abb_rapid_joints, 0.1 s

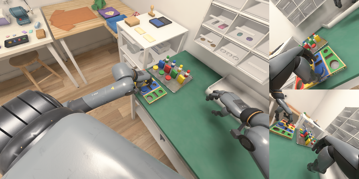R joints -1 54 -22 135 40 -46 11, 494 -144 136, 24 20 -95, 73 60 32, 44, tips 17 17 124, 26 77 125, 6 77 125, -15 77 121. L joints -9 41 -21 133 21 -62 19, 470 191 70, 10 -4 -99, -92 37 -11, 45, tips 17 -16 124, 26 -77 125, 6 -77 125, -13 -40 67. Torso joints 588. Base. Camera 111 37 610, 48 29 -83, 52 -85 0
T_ROB_R: MoveAbsJ [-1.2,53.7,-21.7,135.1,40.1,-46.4,10.9], vmax, fine, tool0;
T_ROB_R: g_MoveTo 44.0;
T_ROB_R: Set_thumb [16.5,16.5,123.6];
T_ROB_R: Set_index [26.3,76.7,124.7];
T_ROB_R: Set_middle [5.6,77.2,124.7];
T_ROB_R: Set_ring [-15.3,76.9,120.8];
T_ROB_L: MoveAbsJ [-9.1,40.5,-21.4,132.5,20.8,-61.8,19.1], vmax, fine, tool0;
T_ROB_L: g_MoveTo 44.6;
T_ROB_L: Set_thumb [17.0,-16.1,124.0];
T_ROB_L: Set_index [26.3,-77.4,124.7];
T_ROB_L: Set_middle [5.6,-76.9,124.5];
T_ROB_L: Set_ring [-13.1,-40.5,66.5];
Set_torso [587.8];
Set_base [0.0,0.0,0.0];

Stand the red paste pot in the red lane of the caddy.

T_ROB_R: Set_thumb [16.6,16.3,123.6];
T_ROB_R: Set_index [25.9,76.0,124.7];
T_ROB_R: Set_middle [5.6,76.8,124.7];
T_ROB_R: Set_ring [-14.9,76.3,120.8];
T_ROB_L: MoveAbsJ [-8.5,40.2,-21.6,132.3,20.4,-61.6,19.2], vmax, fine, tool0;
T_ROB_L: g_MoveTo 44.8;
T_ROB_L: Set_thumb [17.1,-15.2,124.0];
T_ROB_L: Set_index [26.8,-77.5,124.7];
T_ROB_L: Set_ring [-13.4,-40.9,66.2];
Set_base [-0.2,0.0,0.0];
